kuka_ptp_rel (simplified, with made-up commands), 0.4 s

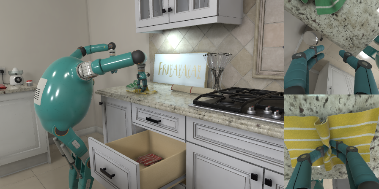R joints 113 71 -86 103 -79 83 -39, 504 -218 932, 0 -2 -100, 9 -100 2, 0, tips 0 -15 145, 12 1 146, -12 2 146. L joints 126 73 -84 96 -68 95 -94, 503 223 1058, 0 -1 -100, -82 -58 0, 38, tips 0 28 145, 12 -27 147, -12 -27 147. Torso joints 422. Base. Camera -569 -1666 1242, 58 79 -19, 80 -60 -3

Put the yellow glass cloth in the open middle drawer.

R: PTP_REL {A1 1.74, A2 0.48, A3 1.25, A4 -0.63, A5 1.67, A6 2.53, A7 -0.54}
R: GRIP(0.2)
L: GRIP(38.1)
